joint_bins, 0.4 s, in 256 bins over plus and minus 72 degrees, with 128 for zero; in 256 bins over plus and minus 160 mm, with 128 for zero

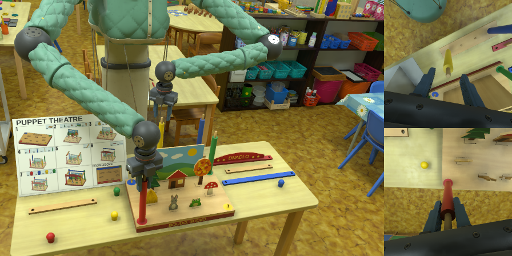R joints 73 27 -95 68 -100 73 -150, 929 -151 204, -1 0 -100, -23 97 0, 23. L joints 67 34 -97 121 62 -83 49, 547 23 239, 0 0 -100, 66 76 0, 50. Torso joints 911. Camera 1790 -391 1006, -77 35 -53, 35 93 11

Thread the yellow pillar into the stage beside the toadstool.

128 128 128 128 128 128 128 1 122 127 125 122 122 133 126 116 128
